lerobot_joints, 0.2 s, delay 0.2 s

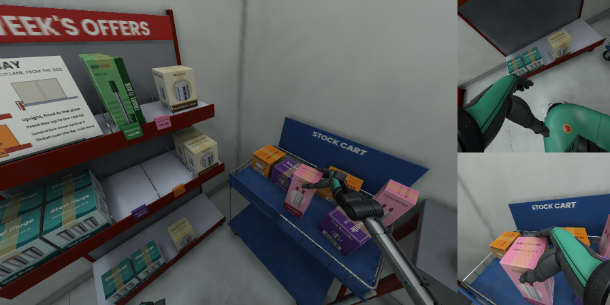R joints -8 30 6 109 18 -34 70, 531 -336 962, 63 46 -63, 69 -71 17, 86, tips 14 -2 125, 21 103 125, 3 97 125, -13 96 122, -28 105 101. L joints -32 38 -30 98 -20 -44 113, 165 257 626, -4 -31 -95, -65 -71 26, 96, tips 15 12 123, 21 -106 124, 4 -106 125, -12 -107 122, -28 -104 102. Torso joints 357. Base. Head 0 36. Camera 101 0 1428, 79 0 -61, 0 -100 0
{"right_j1.pos": -8.3, "right_j2.pos": 29.6, "right_j3.pos": 6.2, "right_j4.pos": 108.9, "right_j5.pos": 17.9, "right_j6.pos": -33.9, "right_j7.pos": 69.6, "right_grip.pos": 90, "right_thumb_x.pos": 14.4, "right_thumb_y.pos": -1.6, "right_thumb_z.pos": 125.0, "right_index_x.pos": 21.5, "right_index_y.pos": 103.0, "right_index_z.pos": 124.7, "right_middle_x.pos": 3.2, "right_middle_y.pos": 96.7, "right_middle_z.pos": 125.5, "right_ring_x.pos": -12.9, "right_ring_y.pos": 96.3, "right_ring_z.pos": 121.6, "right_little_x.pos": -28.2, "right_little_y.pos": 105.1, "right_little_z.pos": 101.2, "left_j1.pos": -32.4, "left_j2.pos": 38.2, "left_j3.pos": -29.8, "left_j4.pos": 97.9, "left_j5.pos": -19.8, "left_j6.pos": -43.7, "left_j7.pos": 112.7, "left_grip.pos": 100, "left_thumb_x.pos": 15.1, "left_thumb_y.pos": 12.0, "left_thumb_z.pos": 123.1, "left_index_x.pos": 21.1, "left_index_y.pos": -105.7, "left_index_z.pos": 124.2, "left_middle_x.pos": 4.0, "left_middle_y.pos": -106.2, "left_middle_z.pos": 125.3, "left_ring_x.pos": -12.5, "left_ring_y.pos": -106.9, "left_ring_z.pos": 121.5, "left_little_x.pos": -28.1, "left_little_y.pos": -104.4, "left_little_z.pos": 102.2, "t1.pos": 357.3, "forward.pos": 0.0, "left.pos": 0.0, "turn_left.pos": 0.0, "pan.pos": 0.1, "tilt.pos": 35.9}

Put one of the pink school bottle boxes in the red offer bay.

{"right_j1.pos": -6.2, "right_j2.pos": 41.1, "right_j3.pos": 9.8, "right_j4.pos": 120.2, "right_j5.pos": 32.3, "right_j6.pos": -45.2, "right_j7.pos": 69.2, "right_grip.pos": 75, "right_thumb_x.pos": 15.5, "right_thumb_y.pos": 31.4, "right_thumb_z.pos": 125.0, "right_index_x.pos": 19.4, "right_index_y.pos": 85.0, "right_index_z.pos": 128.7, "right_middle_x.pos": 5.2, "right_middle_y.pos": 82.6, "right_middle_z.pos": 125.5, "right_ring_x.pos": -12.6, "right_ring_y.pos": 93.9, "right_ring_z.pos": 121.8, "right_little_x.pos": -28.1, "right_little_y.pos": 105.2, "right_little_z.pos": 101.1, "left_j1.pos": -32.5, "left_j2.pos": 38.3, "left_j3.pos": -29.8, "left_j4.pos": 98.0, "left_j5.pos": -19.8, "left_j6.pos": -43.7, "left_j7.pos": 112.7, "left_grip.pos": 100, "left_thumb_x.pos": 15.1, "left_thumb_y.pos": 12.0, "left_thumb_z.pos": 123.1, "left_index_x.pos": 21.1, "left_index_y.pos": -105.6, "left_index_z.pos": 124.2, "left_middle_x.pos": 4.0, "left_middle_y.pos": -106.2, "left_middle_z.pos": 125.3, "left_ring_x.pos": -12.5, "left_ring_y.pos": -106.9, "left_ring_z.pos": 121.5, "left_little_x.pos": -28.1, "left_little_y.pos": -104.4, "left_little_z.pos": 102.2, "t1.pos": 356.9, "forward.pos": 0.0, "left.pos": 0.0, "turn_left.pos": 0.0, "pan.pos": 0.1, "tilt.pos": 35.9}
